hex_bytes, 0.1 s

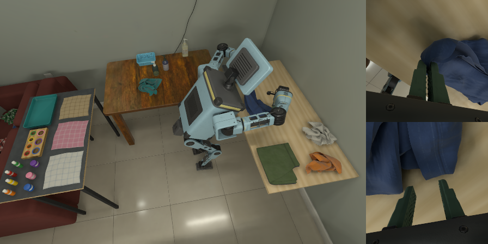R 723 1332 1010, 0 100 0, 37 0 93, 35. L 521 1265 1225, 12 99 -8, 65 -14 -75, 5. Base. Camera 2207, -3 83 55, 100 4 0

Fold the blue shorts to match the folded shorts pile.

8018238158097F77E3AEF800800800800800800FFF800800800
